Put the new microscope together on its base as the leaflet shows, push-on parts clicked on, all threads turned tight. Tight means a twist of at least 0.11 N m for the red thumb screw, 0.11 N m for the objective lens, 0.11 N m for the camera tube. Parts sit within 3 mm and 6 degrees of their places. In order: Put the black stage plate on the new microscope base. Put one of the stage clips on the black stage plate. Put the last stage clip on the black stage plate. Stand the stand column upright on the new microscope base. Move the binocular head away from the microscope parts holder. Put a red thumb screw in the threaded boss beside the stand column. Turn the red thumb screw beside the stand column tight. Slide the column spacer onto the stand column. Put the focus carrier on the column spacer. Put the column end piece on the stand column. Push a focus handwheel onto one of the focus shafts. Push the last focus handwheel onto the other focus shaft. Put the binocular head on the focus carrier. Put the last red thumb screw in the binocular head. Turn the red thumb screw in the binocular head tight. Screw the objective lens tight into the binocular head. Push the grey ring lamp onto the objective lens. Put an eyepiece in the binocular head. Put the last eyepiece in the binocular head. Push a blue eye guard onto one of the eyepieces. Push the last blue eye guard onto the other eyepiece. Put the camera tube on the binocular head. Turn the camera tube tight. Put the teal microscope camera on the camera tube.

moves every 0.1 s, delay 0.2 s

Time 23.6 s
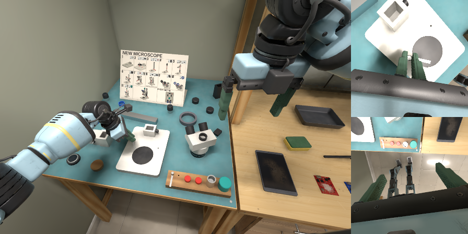C544 R539558319499600501600501509110e606537302 L451643369539591517541500409010e407582287 E494543

L500507501
L500501500500500500500
hold
hold
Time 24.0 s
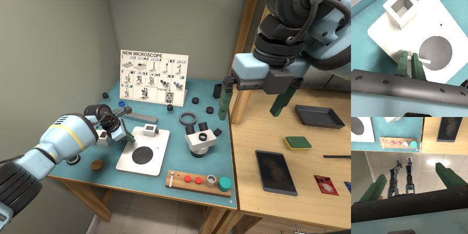C544 R539558319499600501600501509110e606537302 L450647371538591518542501409010e409583288 E494543

L501506500
L501511500499499501500
L501513500
L500510500
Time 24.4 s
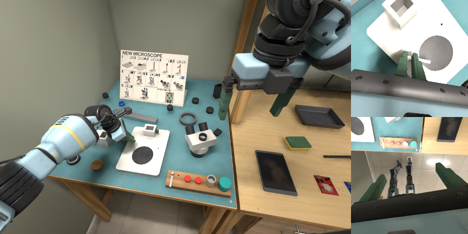C544 R539558319499600501600501509110e606537302 L450649371537591517543500409010e411584288 E494543

hold
L500502500
hold
hold
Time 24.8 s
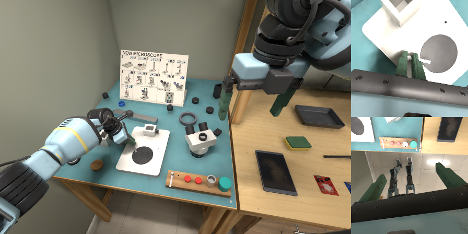C544 R539558319499600501600501509110e606537302 L450652371537591517543500410010e412584288 E494543

L500503500
L500506500
L501505500
L500503500
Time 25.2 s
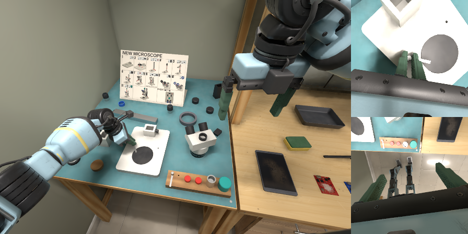C544 R539558319499600501600501509110e606537302 L450653371537591517543500410010e413584288 E494543

hold
hold
L500503500500500500512
hold
L500503500
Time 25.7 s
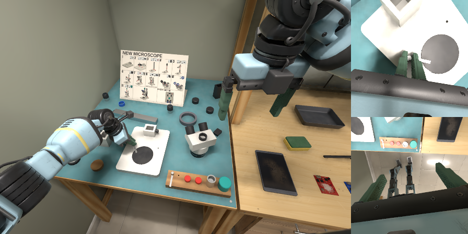C544 R539558319499600501600501509110e606538302 L450653371537591518543500410013e413584289 E494543

hold
L498495499
L494484497
L492476495501502501500
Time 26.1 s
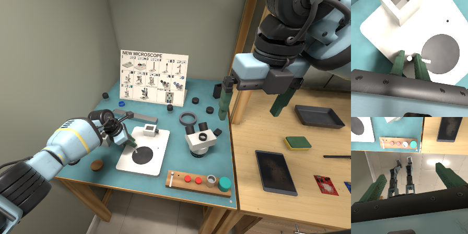C544 R539558319499600501600501509110e606537302 L450652370537591517543500410022e413585288 E494543

L496476491501506502500
L501482489501510504500
L504489490502514506500
L505494492503517506500
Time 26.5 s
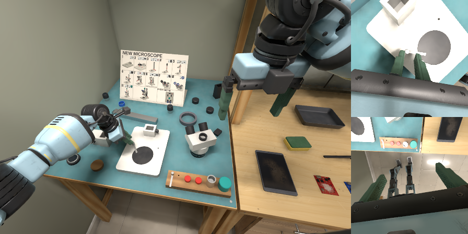C544 R539558319499600501600501509110e606537302 L448644367535592516535503406022e405583286 E494543

L505496492503518506500
L504497493502518506500
L504498493502518506500
L504498493502518506500
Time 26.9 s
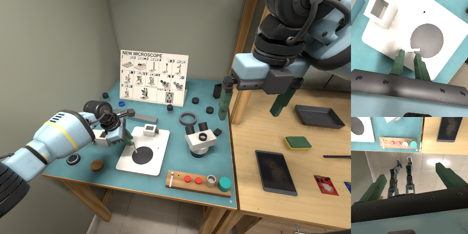C544 R539558319499600501600501509110e606537302 L451641363529595511505509401022e404581287 E494543

L504498494502518506500
L504498495502518506500
L504499494502518506500
L504499494502518505500
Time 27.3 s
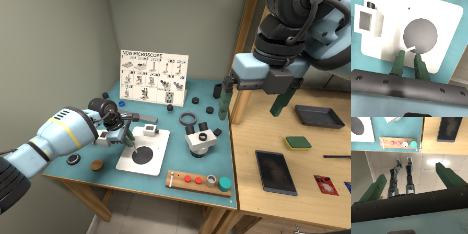C544 R539558319499600501600501509110e606537302 L452641361524597507480512403022e405579288 E494543

L503499495502518505500
L503499495501518505500
L503499495501518505500
L503499495501518505500
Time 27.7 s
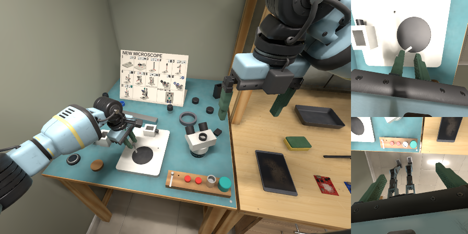C544 R539558319499600501600501509110e606537302 L454640358518598504453512412022e406577290 E494543

L504499495501518505500
L504498495501518505500
L504499495501518504500
L504499495501519504500
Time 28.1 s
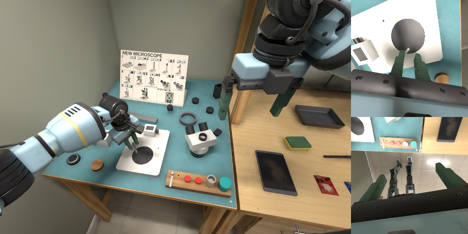C544 R539558319499600501600501509110e606537302 L455640356511599501430509429022e408576291 E494543

L504499495501519504500
L504499496501518504500
L504499496501518504500
L505499496501518504500
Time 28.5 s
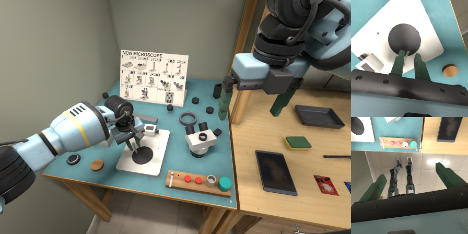C544 R539558319499600501600501509110e606537302 L457639354505600501413505451022e409574292 E494543

L505499495501519504500
L505500495501519503500
L505499496501518503500
L506499496501518503500
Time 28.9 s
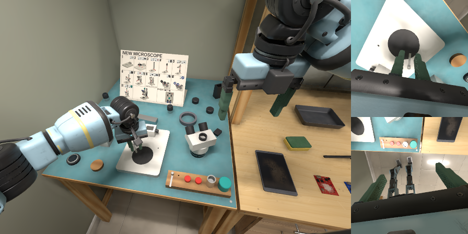C544 R539558319499600501600501509110e606537302 L459639352500600502402501478022e410573293 E494543

L507499496501519503500
L506500496501519504500
L506500496501518504500
L507499496501518503500
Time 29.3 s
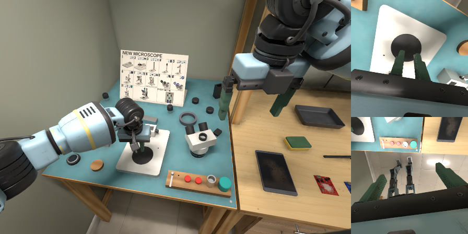C544 R539558319499600501600501509110e606537302 L462638350496600504400496507022e411572294 E494543

L507499496501519503500
L507499496501519504500
L507500496501518504500
L508500496501518504500
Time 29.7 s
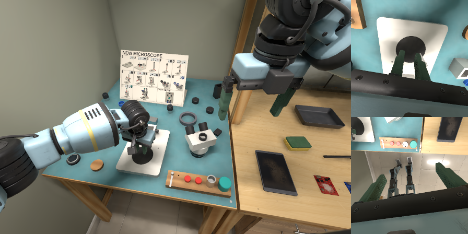C544 R539558319499600501600501509110e606537302 L465638349492599507407490534022e412571294 E494543

L508500496501519504500
L508499496501519504500
L509500496501518504500
L509500496500518504500
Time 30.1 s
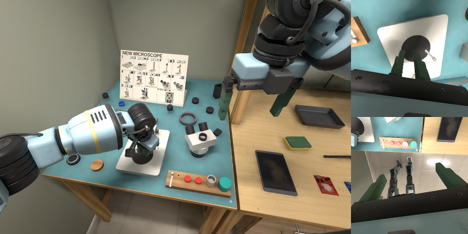C544 R539558319499600501600501509110e606537302 L468638347489599512421484559022e413570295 E494543

L509500496500518505500
L509500496501518505500
L510500496500518505500
L510500496500518505500
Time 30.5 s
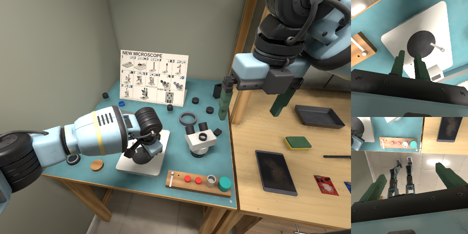C544 R539558319499600501600501509110e606537302 L472638345486598517444478580022e415568296 E494543

L510500496500518505500
L510500496500518506500
L511500495499518506500
L511501495499517506500
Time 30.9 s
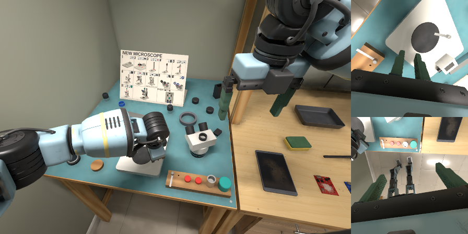C544 R539558319499600501600501509110e606537302 L477638343483596521471475592022e419567298 E494543

L511501495499518507500
L511501494498518507500
L511502494498517507500
L511502494498517507500
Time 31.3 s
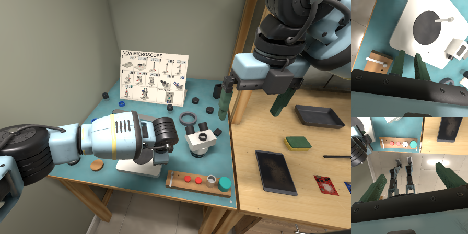C544 R539558319499600501600501509110e606537302 L481638341480595524496475597022e424565299 E494543

L512503493497517508500
L513503493496517508500
L513503492496517508500
L513504492497516508500
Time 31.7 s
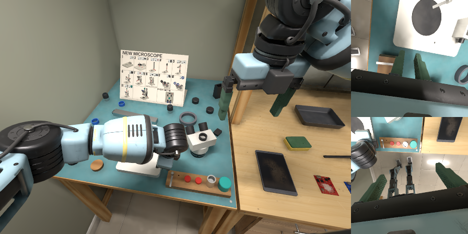C544 R539558319499600501600501509110e606537302 L487640338475593526524480595022e431564300 E494543

L513505492496515507500
L514505491496515507500
L514506490495516508500
L514506490495515507500
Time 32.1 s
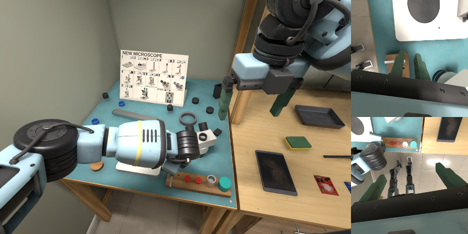C544 R539558319499600501600500509110e606537302 L492641334471592527548489587022e438564300 E494543

L513506491496512506500
L509504494497508504500
L504502497499504502500
hold
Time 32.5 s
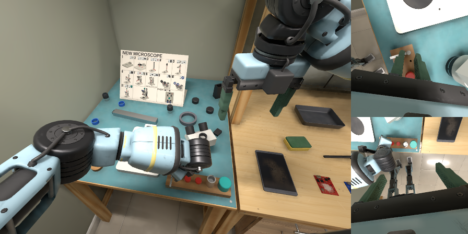C544 R539558319499600501600501509110e606537302 L498644330468591527564500577022e446565300 E494543

hold
L500500500
L499505501
L496513504
L494519505
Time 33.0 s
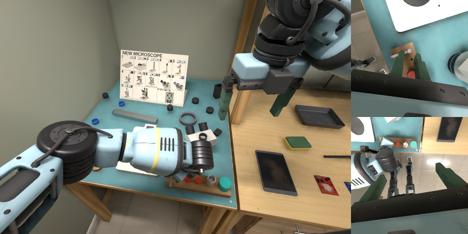C544 R539558319499600501600501509110e606537302 L498644330468590528564500576022e446565300 E494543

L493519506
L495514504
L497506502
hold
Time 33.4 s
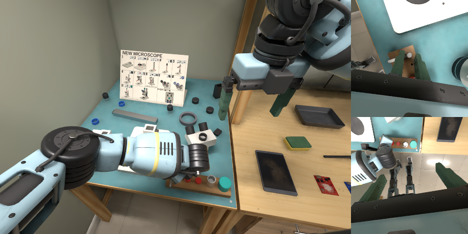C544 R539558319499600501600501509110e606537302 L495652333467590528564500577022e446569298 E494543

hold
hold
L501500500499500500484
hold
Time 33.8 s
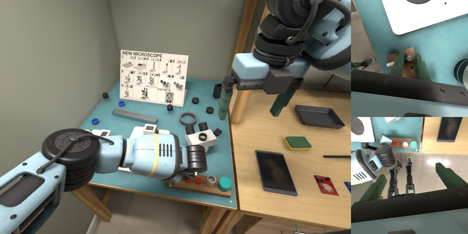C544 R539558319499600501600501509110e606537302 L495652333468590528564500577022e446569298 E494543

L500500500
hold
L500494500
L500484500
